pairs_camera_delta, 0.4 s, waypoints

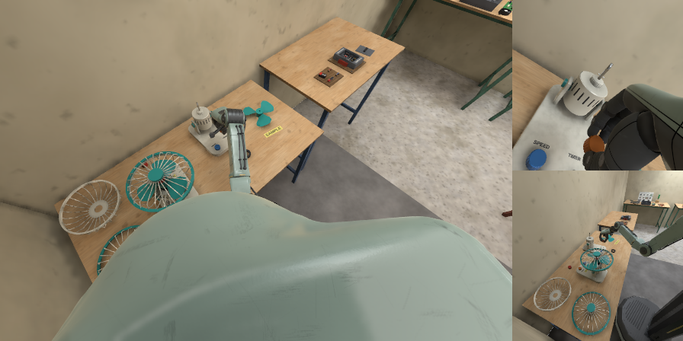R -172 -211 971, -4 33 94, -51 -82 27, 21, tips 20 36 148, 31 75 149, 9 76 150, -13 52 67. Base. Camera 915, 0 -46 -89

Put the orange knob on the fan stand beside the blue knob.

position x=+17 y=+12 z=+65 rotation rx=-7.8 ry=+0.9 rz=-3.4 grip=-15 thumb thumb_x=+2 thumb_y=+20 thumb_z=-6 index index_x=-2 index_y=-8 index_z=-3 middle middle_x=+0 middle_y=-11 middle_z=-4 ring ring_x=+0 ring_y=+0 ring_z=+0 | base forward=+0 left=+0 turn_left=+0.0
